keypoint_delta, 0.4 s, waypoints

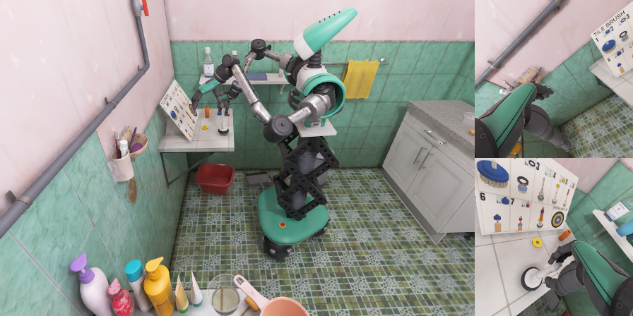R -83 683 1416, -4 100 -2, -65 -1 76, 25, tips 15 27 125, 24 67 126, 6 66 125, -10 43 59, -22 41 53. L -128 464 1034, 0 100 0, 100 0 2, 96, tips 15 12 123, 21 -106 124, 4 -106 125, -13 -107 122, -28 -104 102. Base. Camera 1660, 0 59 81, 100 -1 0

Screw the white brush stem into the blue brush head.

R497499504526500535485499459t500499500i500502500m501502500r500497505l501498506 L500500500 B500500500
